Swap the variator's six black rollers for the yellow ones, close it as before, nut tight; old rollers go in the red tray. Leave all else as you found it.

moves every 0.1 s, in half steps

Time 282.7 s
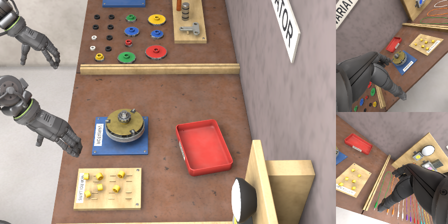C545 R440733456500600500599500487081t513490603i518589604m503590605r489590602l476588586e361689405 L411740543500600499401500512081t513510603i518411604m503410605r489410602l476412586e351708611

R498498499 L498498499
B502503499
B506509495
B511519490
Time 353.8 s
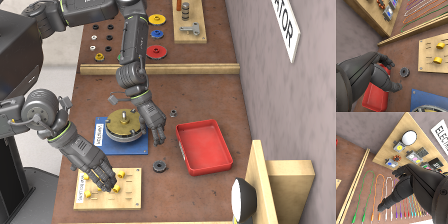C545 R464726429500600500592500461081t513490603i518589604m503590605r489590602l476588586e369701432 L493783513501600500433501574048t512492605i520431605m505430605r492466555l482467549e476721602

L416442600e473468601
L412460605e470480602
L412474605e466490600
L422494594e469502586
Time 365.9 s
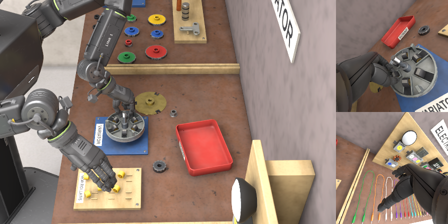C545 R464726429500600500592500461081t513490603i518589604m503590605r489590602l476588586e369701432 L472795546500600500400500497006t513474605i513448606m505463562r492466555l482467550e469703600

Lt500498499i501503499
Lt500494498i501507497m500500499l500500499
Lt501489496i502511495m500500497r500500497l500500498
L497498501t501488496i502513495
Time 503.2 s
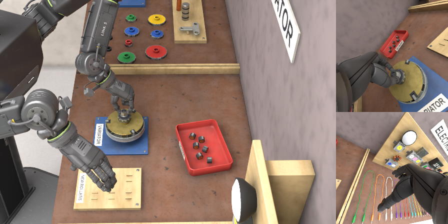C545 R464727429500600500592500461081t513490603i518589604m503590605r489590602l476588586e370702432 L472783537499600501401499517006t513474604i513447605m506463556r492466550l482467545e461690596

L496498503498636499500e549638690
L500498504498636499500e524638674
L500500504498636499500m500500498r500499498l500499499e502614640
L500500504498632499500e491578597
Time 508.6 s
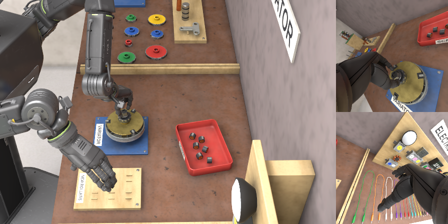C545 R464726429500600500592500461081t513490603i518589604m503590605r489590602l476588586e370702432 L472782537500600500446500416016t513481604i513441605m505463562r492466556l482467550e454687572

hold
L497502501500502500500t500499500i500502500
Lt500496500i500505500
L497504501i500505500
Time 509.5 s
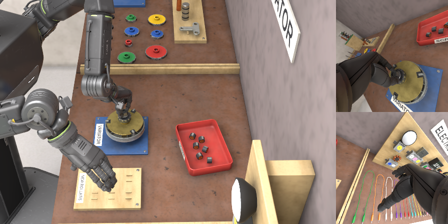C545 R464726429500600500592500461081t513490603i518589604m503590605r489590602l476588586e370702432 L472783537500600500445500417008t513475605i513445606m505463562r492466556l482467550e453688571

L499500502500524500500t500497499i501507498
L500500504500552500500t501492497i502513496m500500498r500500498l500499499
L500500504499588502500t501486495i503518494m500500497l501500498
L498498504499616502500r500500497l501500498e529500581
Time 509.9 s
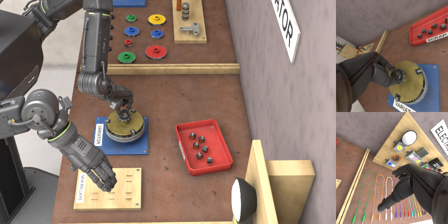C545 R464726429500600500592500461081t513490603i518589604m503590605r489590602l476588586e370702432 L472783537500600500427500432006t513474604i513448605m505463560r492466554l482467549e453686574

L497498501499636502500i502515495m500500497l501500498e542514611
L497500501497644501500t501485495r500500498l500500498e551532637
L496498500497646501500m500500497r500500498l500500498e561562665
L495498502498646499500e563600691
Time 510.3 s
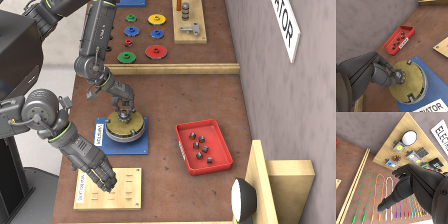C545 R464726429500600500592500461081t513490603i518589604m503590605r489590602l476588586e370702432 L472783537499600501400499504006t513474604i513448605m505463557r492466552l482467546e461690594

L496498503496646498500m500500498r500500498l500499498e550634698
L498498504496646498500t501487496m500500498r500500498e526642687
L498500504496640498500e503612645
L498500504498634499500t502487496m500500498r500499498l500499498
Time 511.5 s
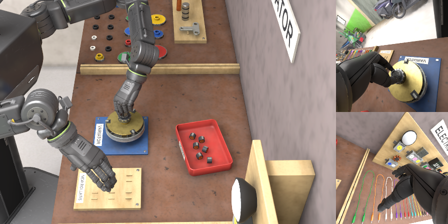C545 R464726429500600500592500461081t513490603i518589604m503590605r489590602l476588586e370702432 L472783537502600501569498573006t515473604i513447606m505462553r492465547l482465543e472727623

L496498500498644504500e528472377
L496498500500626504500e510426371
L497498501501598503500e490394379
L499498502502560501500t499486496r499499500
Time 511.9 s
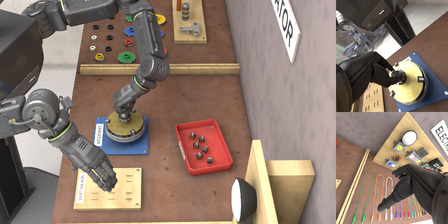C545 R464727429500600500592500461081t513490603i518589604m503590605r489590602l476588586e369702432 L472783537500600499599500514007t514474604i513448605m505462552r492465547l482465543e475719604

Le488450450
L499498502501510498500
hold
hold
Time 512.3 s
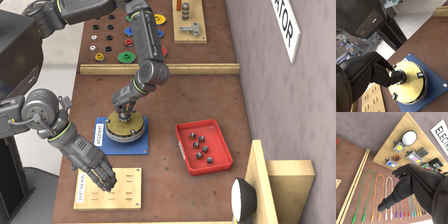C545 R464726429500600500592500461081t513490603i518589604m503590605r489590602l476588586e369702432 L472783537500600500600500495007t514474604i513448605m505462552r491464547l482465543e474713598

Lt498486495
L499498502t499493498i501507498
L499496502500498500500t500501500i500499500
L499496502500490500500
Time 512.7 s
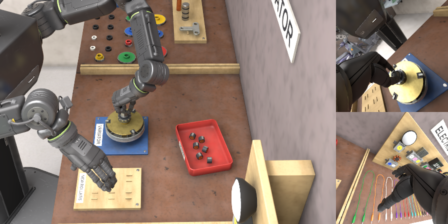C545 R464726429500600500592500461081t513490603i518589604m503590605r489590602l476588586e369702432 L472783537500600500600500495008t514475605i513447606m505462552r491464547l482465543e474713598

L499494502500480500500t500502500i500499500
L499496502500462500500t500502500i500499500
L498498504500442500500t500503500i500497500e499512552
L498500504500412500500t499504500i500495500m500500502r500500502l500502502e498532588
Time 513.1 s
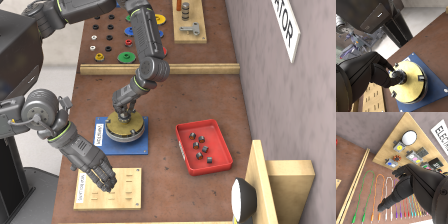C545 R464726429500600500592500461081t513490603i518589604m503590605r489590602l476588586e369702432 L472782537500600500599500513012t514478605i513445606m505462552r491464547l482465543e473713602

L498500504498384499500m500501506r500500503l500501504e494552617
L498498504498366499500t499502500m500501507r500501503e482550629
L499496502498358499500m500501506r500502505l501500502
L499496502497354501500m500500502l500500501
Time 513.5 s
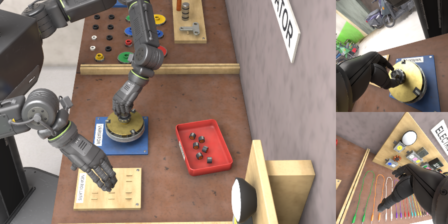C545 R464726429500600500592500461081t513490603i518589604m503590605r489590602l476588586e369702432 L472783537501600502568498573016t513481605i513440606m505463559r491465551l482467546e471719621

L498496499497356501500m500500502r500500503l500500501e457446559
L496496498496370500500m500500502r500500502l500500501
L494496499496386500500l501500501e466420500
L491496500497396501500l501500501e483460498
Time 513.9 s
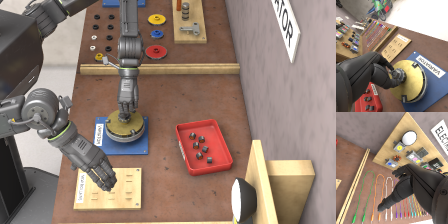C545 R464726429500600500592500461081t513490603i518589604m503590605r489590602l476588586e370702432 L473783537501600502499498600016t513481605i513440606m505464562r491466555l482467548e465708627

L493498501497390501500l500500501e507520504
L498498499496376498500l500500501e526544489
L505494498496362495500l500500501
L506492497494356494500e533496409
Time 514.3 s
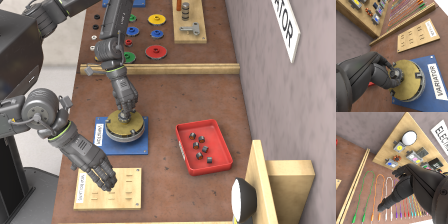C545 R464726429500600500592500461081t513490603i518589604m503590605r489590602l476588586e370702432 L472783538498600502438497579016t513481605i513440606m505463562r491466555l482467549e467711625

L502494496496354495500e519450367
L499496497497354496500l501500501e493408332
L498496499502354496500e461384311
L501496503504352497500e432382306
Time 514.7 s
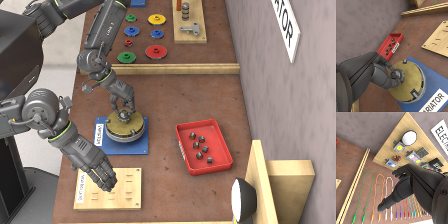C545 R464726429500600500592500461081t513490603i518589604m503590605r489590602l476588586e370702432 L472783537498600499400498509016t513481605i513440606m505463562r491466555l482467550e468700602

L502496505505352496500e426412326
L503496504503354495500e431446354
L499496502502372496500e452476392
L497496501501398498500e461488420
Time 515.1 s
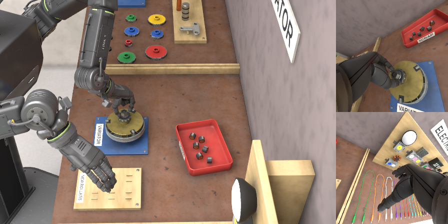C545 R464727428500600500592500461081t513490603i518589604m503590605r489590602l476588586e370702432 L472783537500600500424500435016t513481605i513440606m505463562r491466555l482467550e457689578

L497496501500434500500
Le484496471
hold
hold
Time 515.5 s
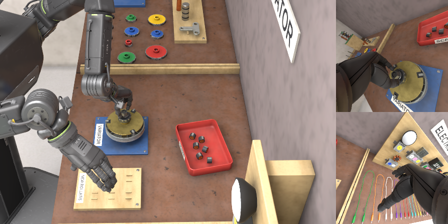C545 R464726429500600500592500461081t513490603i518589604m503590605r489590602l476588586e370702432 L472782537500600500446500416016t513481605i513440606m505463562r491466555l482467550e453687572

L499500502
hold
hold
L499502502500486500500t499495500i500507500
L499504502500474500500
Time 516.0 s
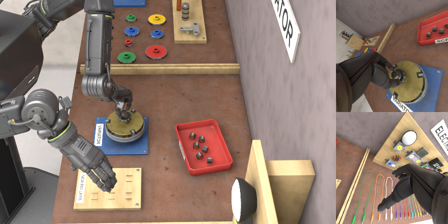C545 R464726429500600500592500461081t513490603i518589604m503590605r489590602l476588586e370702432 L472782537500600500446500416016t513481605i513440606m505463562r491466555l482467550e453688571

L499504502500474500500t499495500i500507500
Lt500495500i500506500
Lt500495500i500502499
Lt501499500i501505499
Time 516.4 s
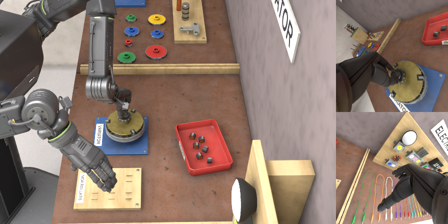C545 R464726429500600500592500461081t513490603i518589604m503590605r489590602l476588586e370702432 L472783537500600500457500410007t512475605i512446606m505463562r491466555l482467550e454689570

Lt501494498i502511497
L498500504500504500500t501489496i502516495m500500497r500500497l500500498
L499500502500522500500t501485495i503519493
L499500502500546500500
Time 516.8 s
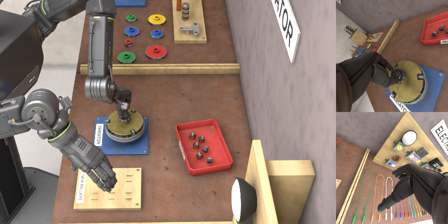C545 R464726429500600500592500461081t513490603i518589604m503590605r489590602l476588586e370702432 L472783537500600500451500413006t513474604i513448606m506463560r491466553l482467548e454689570

L499500502498580499500m500500497r500500498l501500498
L499500502500610500500r500500498e503482549
L499500502499628502500i503517494m500500497r500500498l501500498e527498585
L499500502499636502500e539510608
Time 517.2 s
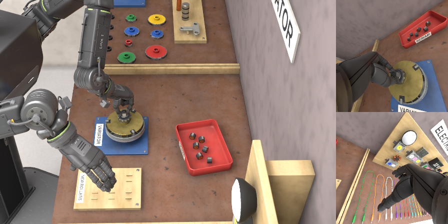C545 R464726429500600500592500461081t513490603i518589604m503590605r489590602l476588586e370702432 L472783537500600501411500455006t512474604i513448606m506463556r492466551l483467546e455686577

L497500501497638501500m500500498r500500498l500500498e548528630
L496500500498638499500e558560657
L496500500498638499500m500500498r500499498l500500498e562598679
L496500503498638499500e553630692
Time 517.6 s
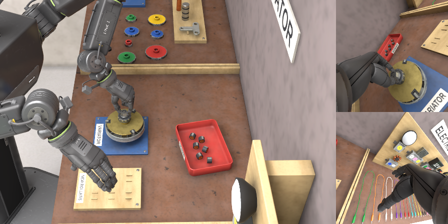C545 R464727429500600500592500461081t513490603i518589604m503590605r489590602l476588586e370702432 L472783537499600501405499531006t511474604i513448606m506463554r492466549l482467544e463694601

L498500504498638499500e531640683
L498500504498638499500t504485495m500499499r500499499l500499499e508626654
L500500504498632499500e493590610
L500500504497628501500
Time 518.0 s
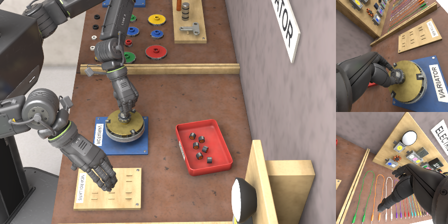C545 R464726429500600500592500461081t513490603i518589604m503590605r489590602l476588586e369702432 L472783537500600502454498589006t513474604i513447606m506462553r492465548l482466543e467713627

L499500502496622500500e498550538
L500500500495620502500e512570516
L500500500496622503500
L499500502498628504500
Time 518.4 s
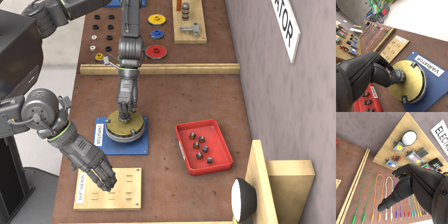C545 R464726429500600500592500461081t513490603i518589604m503590605r489590602l476588586e369702432 L472783537502600502520498598006t514473604i513447606m506462553r492465547l482466543e467723631

L497500501498634504500t500486496r500499499l500499500
L497500501497638505500e539538419
L497500501499640506500e539518398
L497500501500642504500e533488384
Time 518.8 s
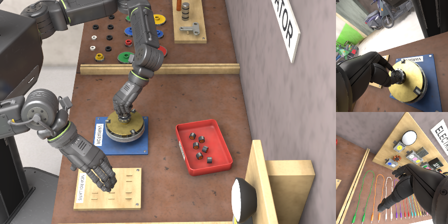C545 R464726429500600500592500461081t513490603i518589604m503590605r489590602l476588586e370702432 L472783537501600500583499556006t514473604i513447606m506462553r492464547l482465543e473729621

L497500501500632504500t498486495e520444374
L497500501501610503500e501404376
L499498502501580503500e487396393
hold
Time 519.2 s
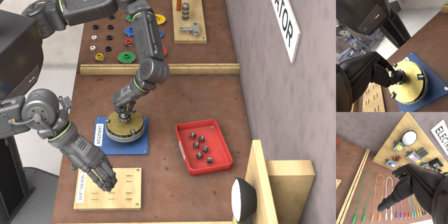C545 R464726429500600500592500461081t513490603i518589604m503590605r489590602l476588586e370702432 L472783537500600499600500500007t513474604i513448606m506462553r492464547l482465543e475718602

L501498503503520499500
hold
hold
L499500502500500500500
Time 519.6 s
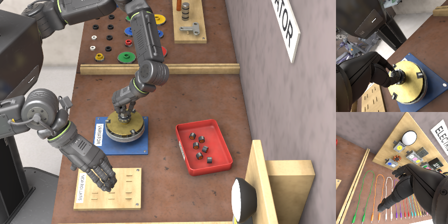C545 R464726429500600500592500461081t513490603i518589604m503590605r489590602l476588586e370702432 L472783537500600500600500495006t512474604i513448606m506462553r492464547l482465543e474713598

Lt500488496i502514495
L499498502t500495499i501505499
Lt500501500i500499500
L500496500500492500500t500501500i500499500
L499496502500480500500t500502500i500499500e497494510
L499496502500462500500t500502500i500498500
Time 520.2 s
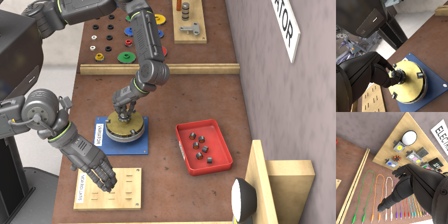C545 R464726429500600500592500461081t513490603i518589604m503590605r489590602l476588586e369702432 L472783537500600500600500499010t512476605i513445606m506462553r492464547l482465543e474713599

L498496504500444500500t500505500i500495499m500500501r500500501l500500501e498508549
L496498503500414500500i500494499m500502503r500501504l500501503e500534584
L498500504500386500500i500496499m500500505r500501503l500501502e495552614
L499500502498368499500i500499500m500500505r500502505l501502504e484544623
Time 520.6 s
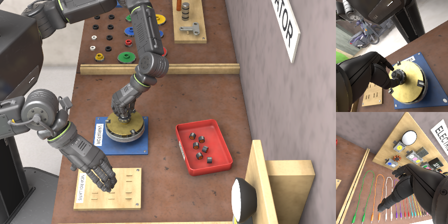C545 R464726429500600500592500461081t513490603i518589604m503590605r489590602l476588586e369702432 L472783537501600501592499540016t512480605i513440605m506463556r492465550l481466545e473716610

L499498502498358499500m499500505r500500503l500501502
L499496502498356499500m499501504r500499503e463490594
L497496501497356501500r500500502l500500501
L496496498496368500500e460428528
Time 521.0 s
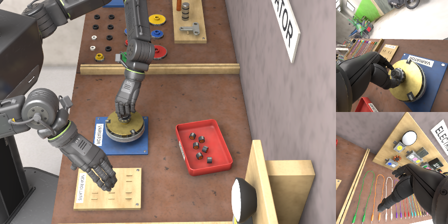C545 R464726429500600500592500461081t513490603i518589604m503590605r489590602l476588586e369702432 L473783537501600503534497594016t512481604i513440605m505464561r492465554l481467547e468716626

L494496499496384500500r500501502l501501503e466424504
L491496500496396500500e482460499
L493498501497392501500e506518506
L498496499496378498500e524546493
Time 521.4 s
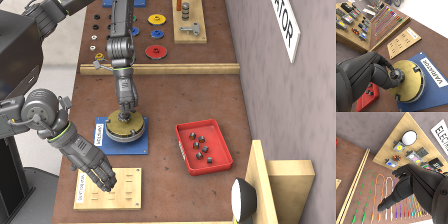C545 R464726429500600500592500461081t513490603i518589604m503590605r489590602l476588586e370702432 L472783537500600502480498598016t512481604i513440605m505464562r492466555l482468550e464709628

L505494498495364497500
L506492497496356495500e534498412
L502494496496354495500e523454369
L499496497497354496500e500412336
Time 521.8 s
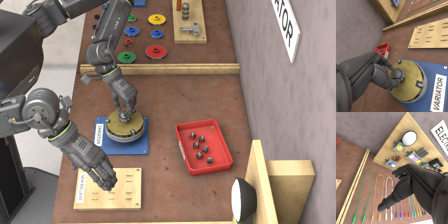C545 R464726429500600500592500461081t513490603i518589604m503590605r489590602l476588586e370702432 L472783537498600501413498550016t512481604i513440605m505464562r492466556l482468550e469711617

L498498499500352496500e470386316
L501496503502352496500e440382308
L503496504505352496500e424402320
L503494504504354497500e423432344
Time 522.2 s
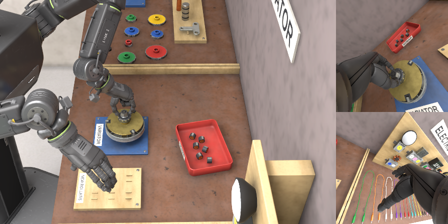C545 R464726429500600500592500461081t513490603i518589604m503590605r489590602l476588586e370702432 L472783537499600499404499471016t512481604i513440605m505464562r492466556l482468550e463693589

L499496502504370497500e437460377
L497496501501394498500
L497498501501430498500
L499498502
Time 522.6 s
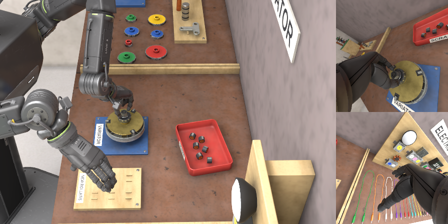C545 R464726428500600500592500461081t513490603i518589604m503590605r489590602l476588586e370702432 L472783537500600500441500420016t512481604i513440605m505464562r492466556l482468550e455689573

L499498502500486500500
hold
hold
hold
hold
